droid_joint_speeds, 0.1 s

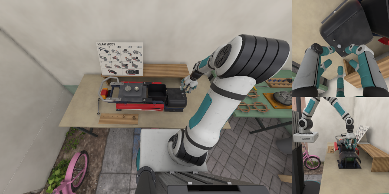R joints 20 21 115 5 36 -23, 538 -163 238, 14 0 -99, 99 -1 14, 55, tips 0 -37 147, 33 -11 147, 21 29 147, -20 28 147, -33 -11 147. Torso joints 713. Base. Head 0 57. Camera 12 186 906, 54 0 -84, 0 -100 0

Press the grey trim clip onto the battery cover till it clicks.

[0.01, -0.39, -0.05, -0.04, 0.44, 0.03, 0.62, 0.000, 0.000, 0.000, 0.000, 0.000, 0.000, 0.000, 0.000, 0.000, 0.000, 0.000, 0.000, 0.000, 0.000, 0.000, 0.000, 0.000, 0.000, 0.00, 0.00, 0.00]
